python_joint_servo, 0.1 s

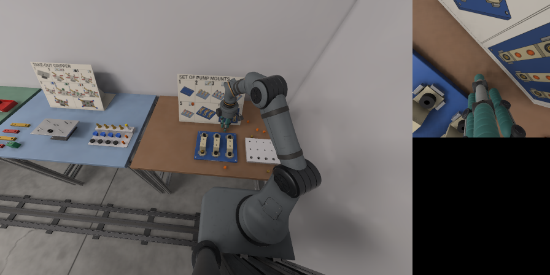R joints 40 -67 50 80 -15 58 -78, 577 100 881, 1 0 -100, 100 -1 1, 25. Torso joints 765. Base. Head 5 56. Camera 11 175 1587, 56 5 -83, 9 -100 0
arm.servo_j([0.702, -1.171, 0.875, 1.398, -0.267, 1.006, -1.366])
arm.gripper.move(0.025)
torso.move(0.765)
base.move(0.000, 0.000, 0.000)
head.move(0.086, 0.977)

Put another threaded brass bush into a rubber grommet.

arm.servo_j([0.702, -1.171, 0.874, 1.399, -0.267, 1.006, -1.366])
arm.gripper.move(0.000)
